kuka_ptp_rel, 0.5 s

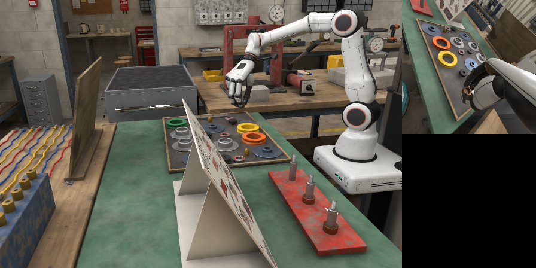R joints 51 10 99 13 88 -125, 469 -290 83, -1 1 -100, 80 60 0, 22, tips 22 47 175, 33 90 177, 8 91 177, -14 60 80, -31 59 72. Torso joints 348. Base. Camera 854 1090 501, -12 -92 -37, -99 14 -3

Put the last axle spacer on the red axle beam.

PTP_REL {A1 -10.51, A2 -15.00, A3 14.34, A4 4.21, A5 -10.51, A6 15.98}
GRIP(6.4)
SET_thumb({thumb_x 0.0, thumb_y 6.1, thumb_z -2.5})
SET_index({index_x -0.7, index_y -4.7, index_z -1.0})
SET_middle({middle_x 0.1, middle_y -4.6, middle_z -1.8})
